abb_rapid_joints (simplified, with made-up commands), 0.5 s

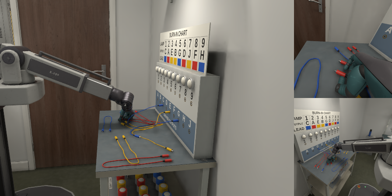R joints 7 68 124 47 -73 -66, 595 81 -2, -34 27 -90, 62 78 0, 7, tips 17 29 104, 18 67 105, 6 36 86, -8 31 78, -18 32 70. Torso joints 700. Base. Camera 398 -1246 469, 26 94 -23, 97 -26 2
MoveAbsJ [7.1,67.8,123.8,46.7,-73.3,-66.4], v10, fine, tool0;
g_MoveTo 7.0;
Set_thumb [17.3,29.2,103.6];
Set_index [17.7,66.6,104.9];
Set_middle [6.1,35.8,86.3];
Set_ring [-8.2,31.2,78.2];
Set_little [-18.3,32.2,70.4];
Set_torso [699.9];
Set_base [0.0,0.0,0.0];

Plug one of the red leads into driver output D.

MoveAbsJ [7.1,67.0,127.0,46.9,-72.7,-66.9], v30, fine, tool0;
g_MoveTo 0.6;
Set_thumb [19.6,49.9,94.0];
Set_index [21.7,46.5,93.2];
Set_middle [6.2,34.7,82.7];
Set_ring [-8.5,30.2,74.3];
Set_little [-16.5,31.1,65.8];
Set_base [-0.1,-0.1,0.0];
